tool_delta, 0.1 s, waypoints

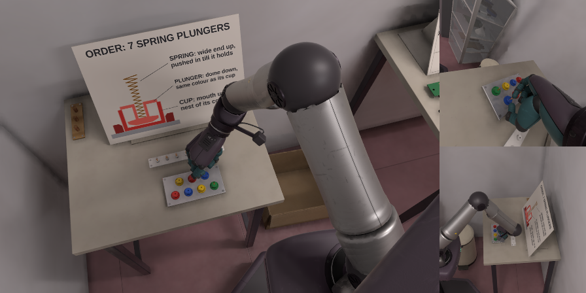R -57 871 386, -9 99 -5, -69 -10 -72, 4, tips 17 33 106, 18 61 108, 7 43 74, -10 40 66, -21 39 60. Base. Camera 898, -2 88 47, 100 2 0

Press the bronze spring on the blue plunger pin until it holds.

R492498495501500500500t500499500i500500500m500500499r500500499l500500500 B500500500
